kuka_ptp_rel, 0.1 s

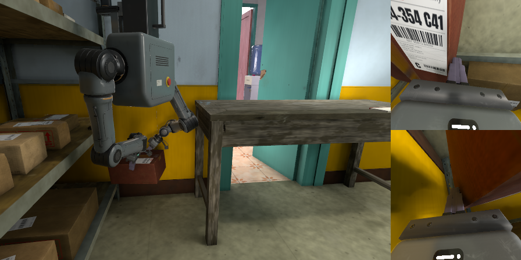R joints -32 0 49 99 -66 -24 8, 231 -414 258, 59 23 -77, -22 97 11, 0. L joints 5 -3 -88 83 41 -73 54, 199 -170 260, 29 -16 -94, -8 98 -19, 0. Torso joints 147. Base. Camera -471 882 827, 25 -93 -26, -97 -26 2

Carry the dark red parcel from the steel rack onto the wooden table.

R: PTP_REL {A1 0.00, A2 -0.03, A3 0.00, A4 0.10, A5 -0.03, A6 -0.05, A7 0.07}
R: GRIP(1.1)
L: PTP_REL {A1 -0.02, A2 0.02, A3 -0.01, A4 0.09, A5 0.15, A6 -0.04, A7 -0.15}
L: GRIP(0.3)
SET_torso({t1 8.9})
